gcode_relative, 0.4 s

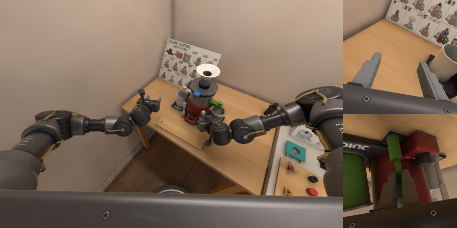R 532 -167 79, 78 15 -61, -19 98 0, 9. L 627 111 147, 91 -15 -40, -16 -99 1, 60. Base. Head 1 53. Camera 124 1 669, 60 1 -80, 2 -100 0

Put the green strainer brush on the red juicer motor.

T1 G91 G1 X0.0 Y0.0 Z0.0 A0.0 B0.0 C0.0 S25.2
